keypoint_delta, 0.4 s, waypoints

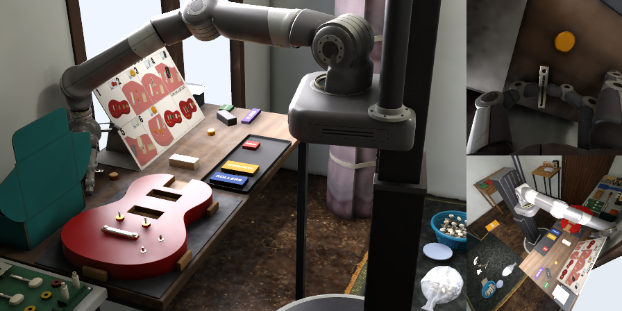R -447 850 1607, -1 100 -2, -5 -2 -100, 9, tips 0 -20 157, 30 116 164, 0 12 159, -30 115 165. Base. Camera 855, -1 45 89, 100 3 0

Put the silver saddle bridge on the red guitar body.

R500500500500499495501500512t500505497i500492506m500492496r500491506 B500500500
